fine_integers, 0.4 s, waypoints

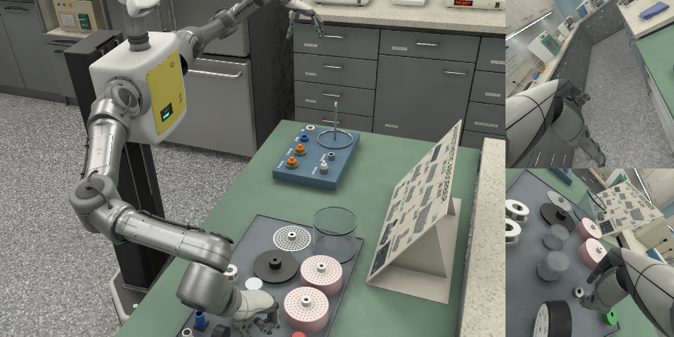R 629 -657 49, 12 -9 -99, 62 79 1, 15, tips 15 29 135, 16 73 135, 7 47 80, -11 43 71. L 443 539 275, -1 0 -100, -93 -36 1, 104, tips 9 10 133, 25 -112 135, 7 -113 135, -11 -113 131. Base. Camera 888 -1304 954, -29 77 -56, 95 31 -7
62938,-65720,4930,9827,28319,-655,1476,1496,2892,13456,1648,7278,13537,654,4698,7986,-1079,4343,7124,44337,53862,27506,25857,-17725,-29,10370,877,991,13309,2491,-11246,13485,652,-11257,13531,-1135,-11325,13129,0,0,0

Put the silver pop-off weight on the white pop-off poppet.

62702,-65671,2353,9842,28309,-658,1507,1475,2905,13455,1654,7233,13581,656,4708,8066,-1078,4343,7133,44334,53844,27519,25855,-17723,-24,10370,877,990,13309,2491,-11246,13485,653,-11256,13531,-1135,-11324,13128,1,2,0
